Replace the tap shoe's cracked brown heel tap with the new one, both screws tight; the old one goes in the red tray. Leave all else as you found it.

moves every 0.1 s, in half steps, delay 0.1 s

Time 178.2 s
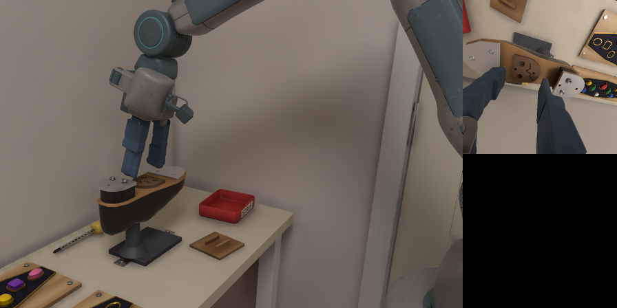C517 R459568441477597501453490412060e555466407

R502520499
R500518500
R502514499500498500500
R502510499
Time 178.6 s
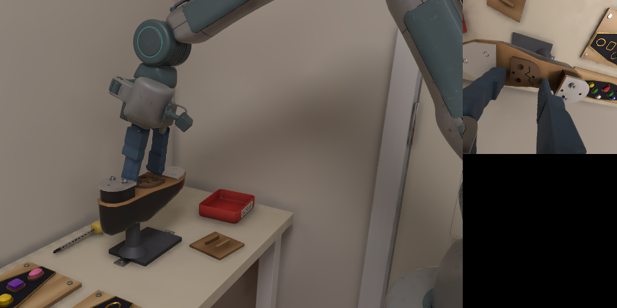C517 R459572441477597501453490412060e553467408

R502504501
R503500503
R503500503
R503500503498500501487
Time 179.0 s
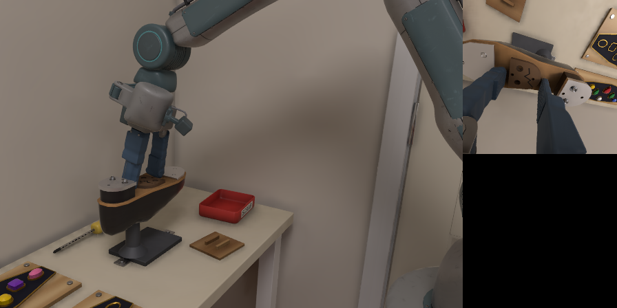C517 R459573441477597502453491412059e553467408

hold
R502500501500500502500
hold
hold
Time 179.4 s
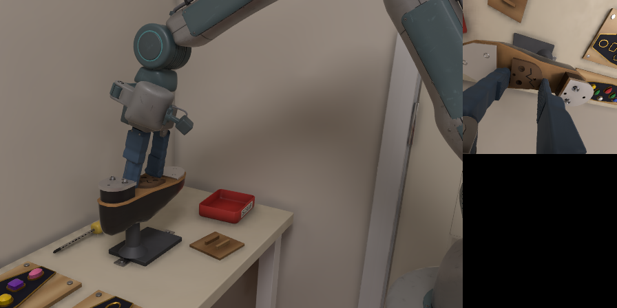C517 R460573442477597502453491412051e553467408

hold
R501502498498500501492
hold
hold
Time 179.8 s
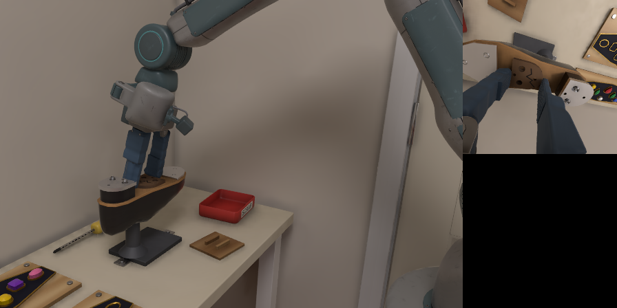C517 R460573442477597502453491412051e553467408

R507482504498498501500
R517466518
R539462550500496500500
R564476579500496500500
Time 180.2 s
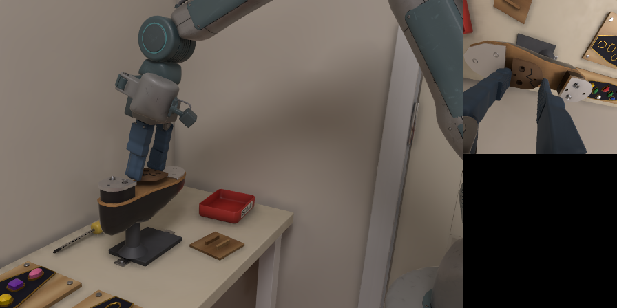C517 R462569445477597501454490412051e555466408

R579490600500496500500
R582498607
R583508608502496500500
R581520604
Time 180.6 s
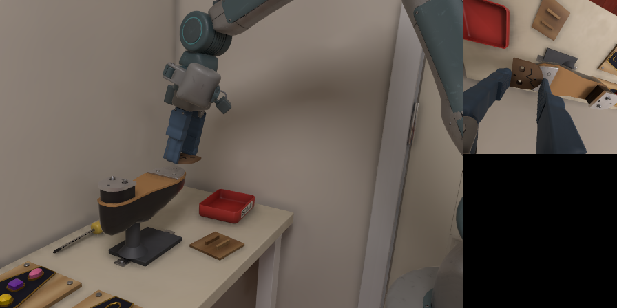C517 R478568466476597500457489410051e563464414

R577542600502496498500
R569562589
R549584565502498500500
R530592538502498500500
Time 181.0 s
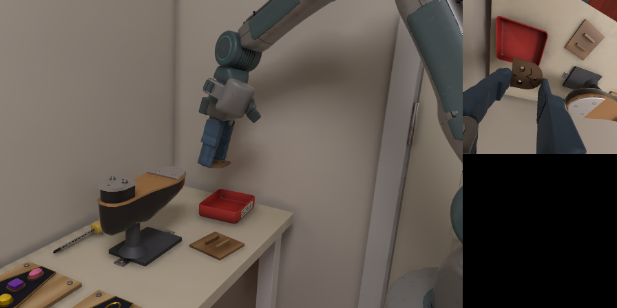C517 R494581488476597498460489409051e565469428

R515576516
R505548503
R500522498502500500500
R499508496
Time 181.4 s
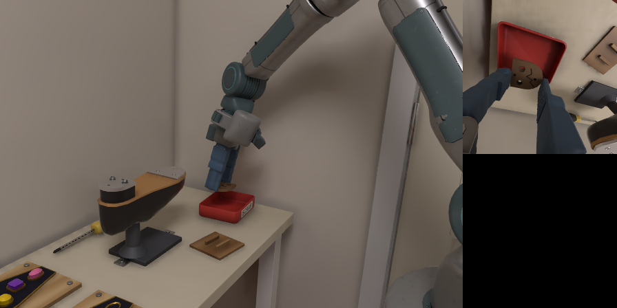C517 R496593490477597499461490409051e562473433

hold
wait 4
R499498496
hold
hold
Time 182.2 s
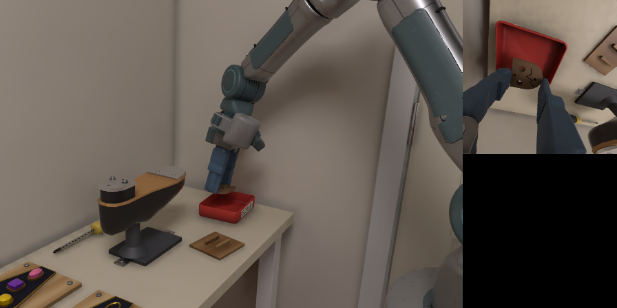C517 R496593490477597499461490409051e562473433

hold
R510494490
R518492485
R520494485
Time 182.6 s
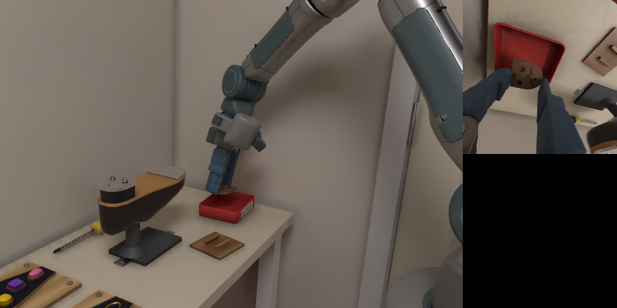C517 R497593489477597499461490409051e562472433

R514502489
R509504494
hold
R501498496500502500500
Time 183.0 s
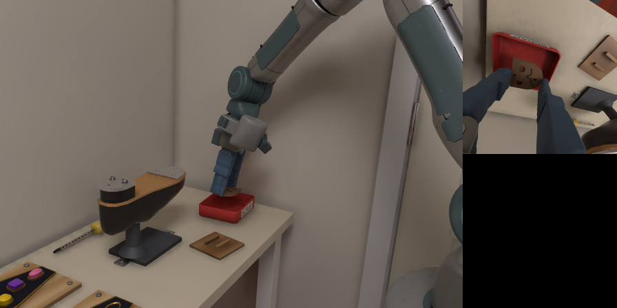C517 R499594487477597499461490409051e564471431

hold
R502496498
hold
hold
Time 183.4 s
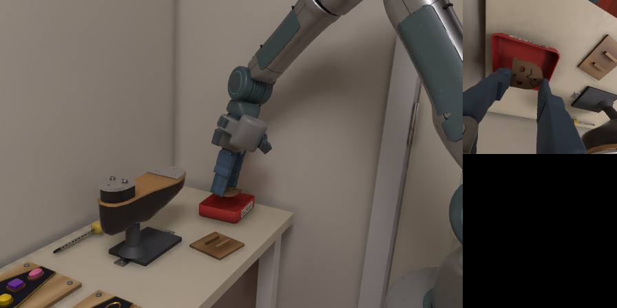C517 R499594487477597499460490409051e564471431

hold
R500508502500498500500
R503520506
R503530504
R502532500
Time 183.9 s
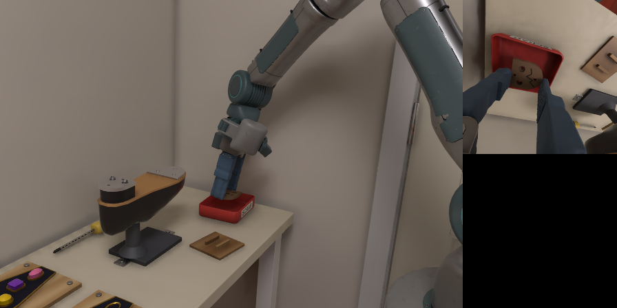C517 R499598488477597499461489409051e562473434

R500532498
R500528498
R500518498
R502510498
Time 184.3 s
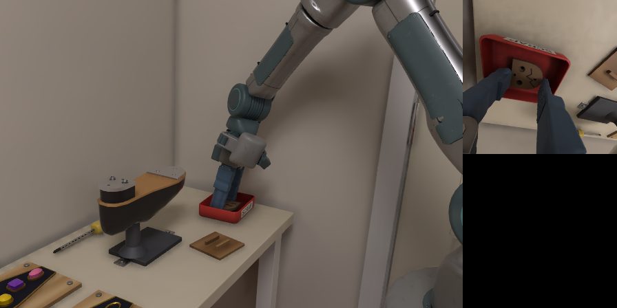C517 R499604488477597499461490409051e560475436

R502506498
R502502498500500500510
R500500498500500500506
hold
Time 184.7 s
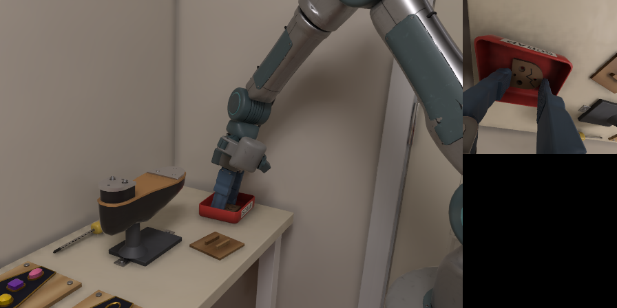C517 R499605488477597499461490409052e560476437

hold
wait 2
R499496496
hold
hold
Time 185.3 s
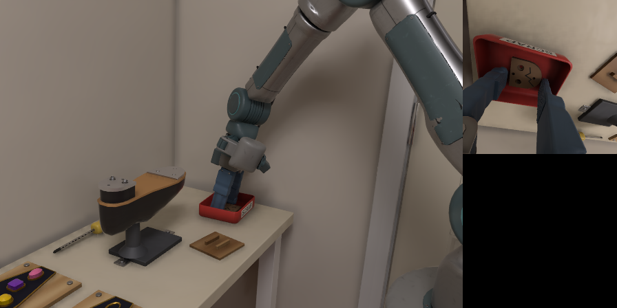C517 R499605487477597499461490409057e560476437

hold
R502478498
R502460498
R501446496500496500500
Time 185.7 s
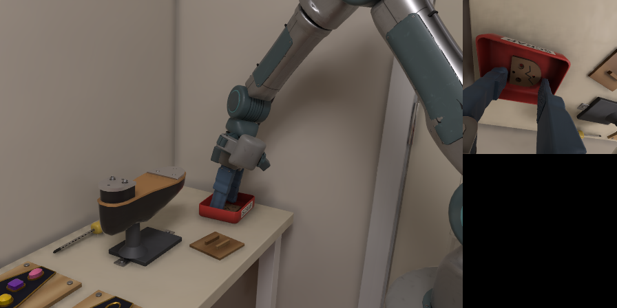C517 R499601487477597499461490409057e561474435

R497440494500490500485
R478424487496476503500
R457410479493462507500
R432406469491448510500
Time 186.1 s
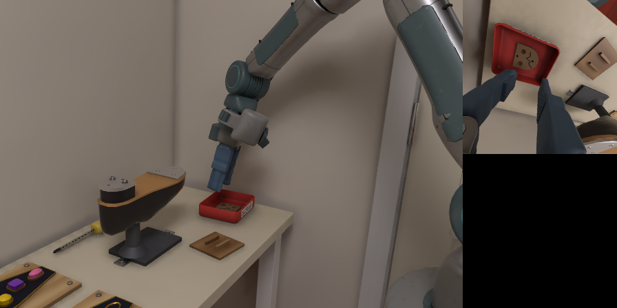C517 R495586485475597492477487404042e564470431

R414410459489438513500
R398424451490432518500
R388438450489430524500
R382462446489426530500
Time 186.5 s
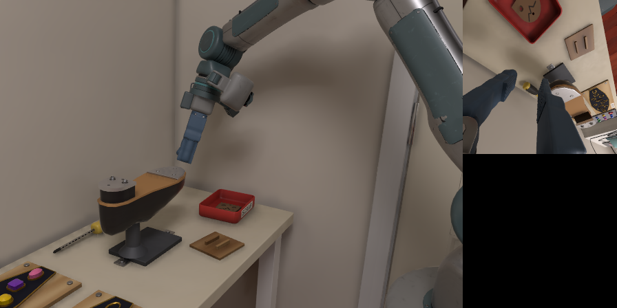C517 R477571478473593476519480404042e559473431

R380490445489422538500
R393534450489424541500
R412572459490434539500
R441598473492452532500
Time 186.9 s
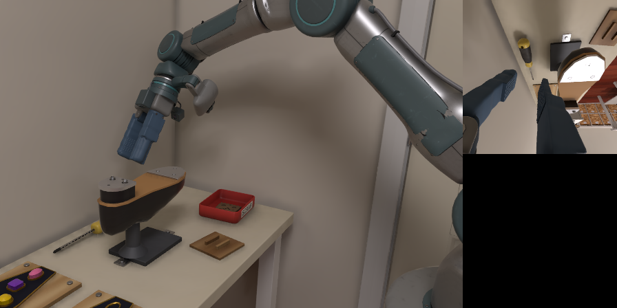C517 R451575467471581450575487435042e540493440

R470602484496468522500
R489580493497484514500
R498552497499494507500
R502526499
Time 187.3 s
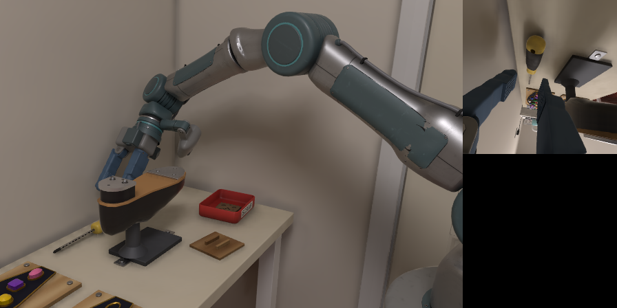C517 R447591465471577443585494448042e534504445

R502510499
R502502499
hold
hold
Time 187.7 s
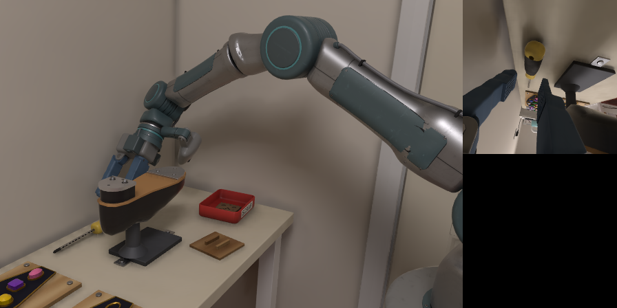C517 R447594465470577443585495448042e534506445

hold
R503510505500498500500
R503524510500496500500
R502534508
R501534502
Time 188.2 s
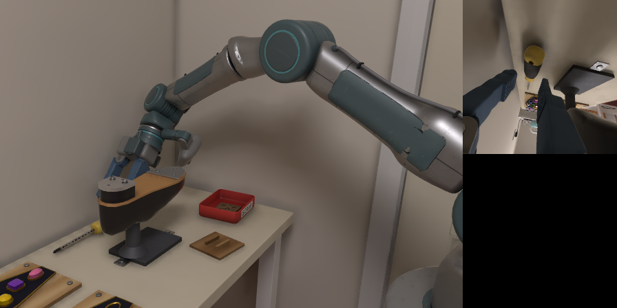C517 R447597466471577443586494449042e533508447

R502530499
R502528499
R502520499
R499512498
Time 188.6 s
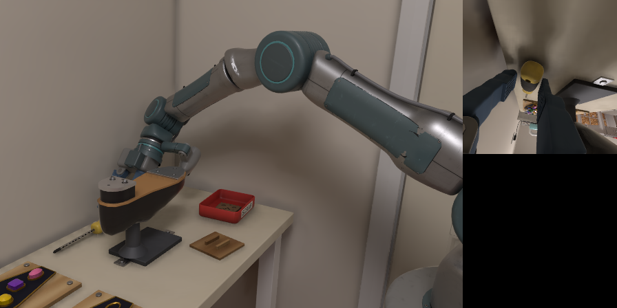C517 R447605467471577442586494450042e531513448

R497504499
R496502500
hold
hold
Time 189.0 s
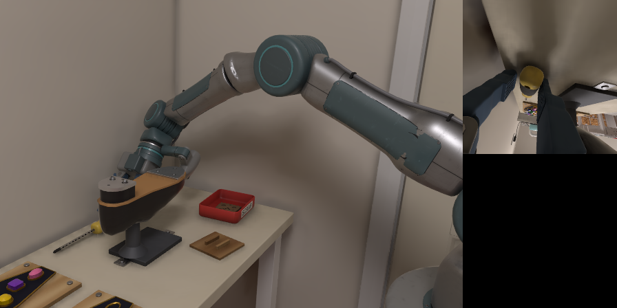C517 R447605467471577442586494450042e531514448

hold
R499502498501500502460
R499502498501500502460
R499502498500500500460
R499502498500500500461
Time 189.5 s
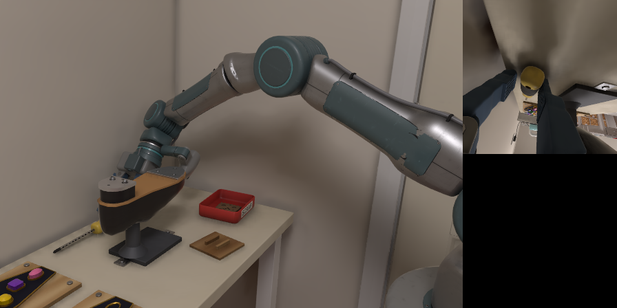C517 R447605467471577442586495450039e531514449

hold
hold
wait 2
R499482498
R501460497504500500500
